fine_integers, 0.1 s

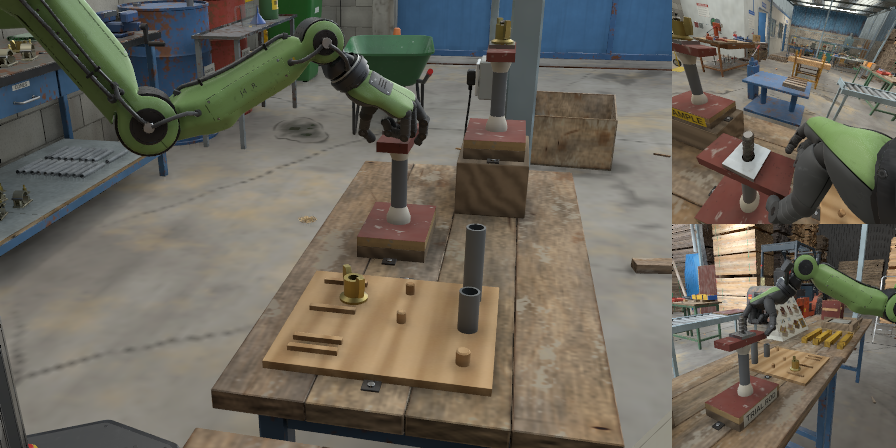R 651 -172 198, 21 33 -92, 84 -54 0, 44, tips 15 7 119, 15 87 121, 6 44 74, -10 40 66. Base. Camera 194 -1274 530, 28 88 -38, 95 -31 -1
65054,-17249,19837,-25438,-13982,-5152,4355,1503,690,11930,1537,8713,12057,610,4379,7402,-992,4001,6588,0,0,0

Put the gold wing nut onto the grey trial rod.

65784,-17612,19325,-25509,-13876,-5167,4368,1504,727,11938,1546,8727,12049,612,4351,7370,-990,4019,6533,-13,0,4
